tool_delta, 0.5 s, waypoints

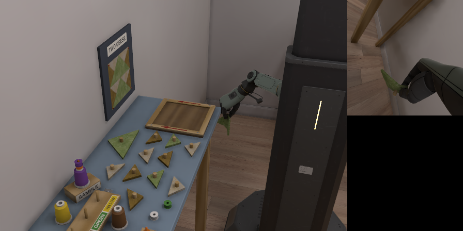R 279 1056 1734, -4 94 35, -95 7 -30, 0, tips 20 43 149, 22 66 151, 8 54 76, -14 51 68. Base. Camera 1603, 0 52 86, 100 1 0

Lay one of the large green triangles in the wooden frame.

R455492380t501508498i501492497m500499501r500499501 B500500500
